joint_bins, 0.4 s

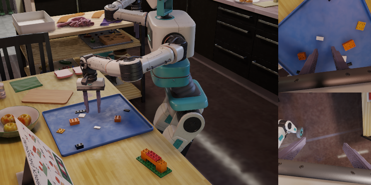R joints 96 18 77 108 -99 -98 -128, 170 -603 978, 0 0 -100, 0 -100 0, 128. L joints 92 48 -101 104 90 -81 -39, 452 222 853, -1 0 -100, 100 -10 -1, 45. Torso joints 331. Base. Camera 336 1656 1682, -7 -88 -46, -100 9 -2

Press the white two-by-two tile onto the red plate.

130 128 124 127 125 125 128 255 125 69 128 68 136 131 100 91 122 128 128 128
